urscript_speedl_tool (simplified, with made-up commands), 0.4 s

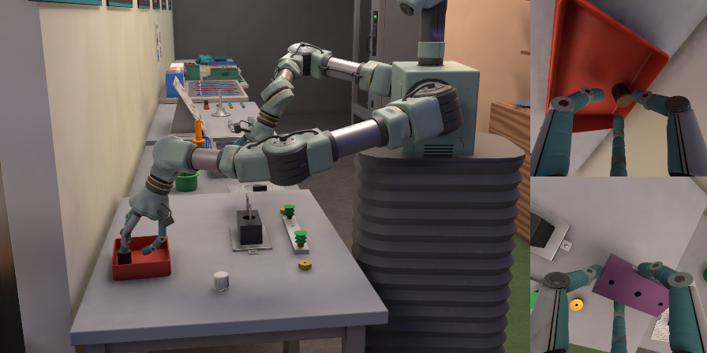R -63 449 1702, -41 91 -2, -11 -2 99, 58, tips 0 -34 146, 34 20 147, -32 20 147. L -317 527 1322, -43 90 0, -36 -18 -92, 46, tips 0 31 146, 27 -16 146, -27 -15 147. Base. Camera 579, 0 27 96, 100 1 0

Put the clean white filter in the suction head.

right: speedl(in_tool([0.000, 0.000, 0.000, 0.00, 0.00, 0.00]), a=5)
right: rq_move(177)
right: set_thumb([0.000, 0.000, 0.000])
right: set_index([0.000, 0.000, 0.000])
right: set_middle([0.000, 0.000, 0.000])
left: speedl(in_tool([0.123, 0.038, -0.135, 0.13, 0.27, 0.00]), a=5)
left: rq_move(173)
left: set_thumb([0.000, 0.000, 0.000])
left: set_index([0.000, 0.000, 0.000])
left: set_middle([0.000, 0.000, 0.000])
set_base([0.000, 0.000, 0.000])
